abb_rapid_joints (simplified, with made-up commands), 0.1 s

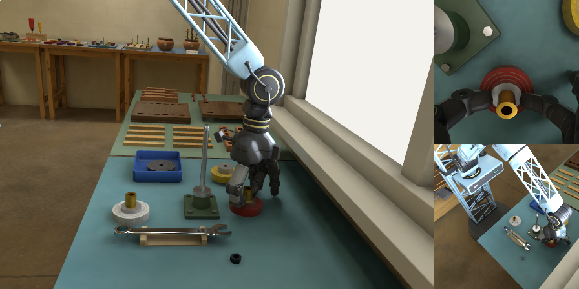R joints 1 47 3 88 -3 45 -48, 810 5 27, 0 0 -100, 64 77 0, 35, tips 0 -31 159, 30 97 176, 0 28 161, -30 95 176. Torso joints 471. Camera 617 -749 441, 14 93 -34, 99 -12 8
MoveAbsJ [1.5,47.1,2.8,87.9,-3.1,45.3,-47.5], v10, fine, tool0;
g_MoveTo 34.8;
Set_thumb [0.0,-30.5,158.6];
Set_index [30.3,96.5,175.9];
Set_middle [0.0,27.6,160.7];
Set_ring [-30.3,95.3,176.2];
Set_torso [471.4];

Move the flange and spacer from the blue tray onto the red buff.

g_MoveTo 19.8;
Set_thumb [0.0,-25.6,156.6];
Set_index [30.3,96.1,176.1];
Set_middle [0.0,19.6,158.6];
Set_ring [-30.3,94.9,176.4];
